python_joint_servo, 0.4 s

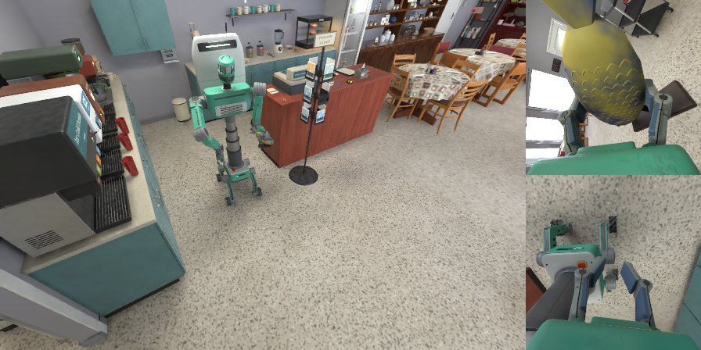R joints 80 9 23 117 -148 -42 -22, 221 -197 621, 0 0 -100, -26 -96 0, 28. L joints 123 -15 18 138 -157 -95 -52, 471 168 983, 97 0 -23, -18 -62 -76, 83. Torso joints 347. Base. Camera 1935 -456 2044, -68 28 -68, 39 92 -1
right.servo_j([1.393, 0.158, 0.395, 2.038, -2.586, -0.740, -0.392])
right.gripper.move(0.028)
left.servo_j([2.141, -0.257, 0.314, 2.405, -2.744, -1.654, -0.912])
left.gripper.move(0.083)
torso.move(0.347)
base.move(0.000, 0.000, 0.000)

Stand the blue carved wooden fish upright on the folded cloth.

right.servo_j([1.393, 0.157, 0.395, 2.038, -2.585, -0.740, -0.392])
left.servo_j([2.141, -0.256, 0.313, 2.405, -2.745, -1.654, -0.911])
left.gripper.move(0.073)
base.move(0.130, 0.013, 0.001)
